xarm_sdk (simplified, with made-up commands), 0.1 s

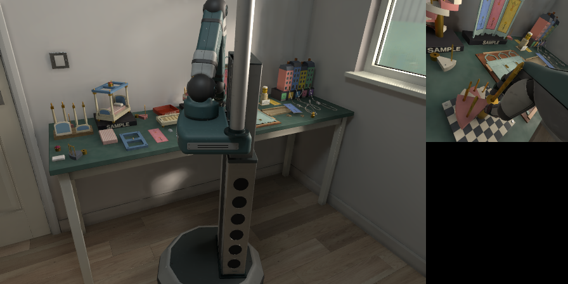R -33 -427 893, 22 -18 -96, -59 -81 1, 18, tips 15 27 125, 21 61 126, 4 59 126. Base. Camera 89 1109 1479, -6 -89 -45, -100 6 3
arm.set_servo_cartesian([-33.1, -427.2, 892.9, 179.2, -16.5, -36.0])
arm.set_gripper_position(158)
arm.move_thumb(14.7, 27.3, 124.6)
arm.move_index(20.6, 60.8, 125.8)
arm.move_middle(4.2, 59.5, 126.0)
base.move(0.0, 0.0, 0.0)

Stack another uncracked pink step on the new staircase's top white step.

arm.set_servo_cartesian([-33.2, -427.4, 883.9, 178.9, -16.8, -36.3])
arm.set_gripper_position(21)
arm.move_thumb(17.9, 44.3, 119.8)
arm.move_index(19.9, 44.8, 119.9)
arm.move_middle(3.7, 58.1, 125.2)
base.move(-0.1, 0.0, 0.0)
